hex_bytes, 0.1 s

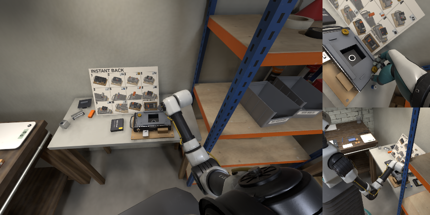R 38 598 530, 1 100 0, -43 0 90, 27, tips 15 26 124, 24 68 126, 6 67 125, -10 40 66, -21 39 59. Base. Head -26 46. Camera 1537, 0 72 70, 100 0 0

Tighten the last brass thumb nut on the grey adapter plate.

7FE7F97F580482159CB82800800800800800800800800800800800800800800800800800800800800
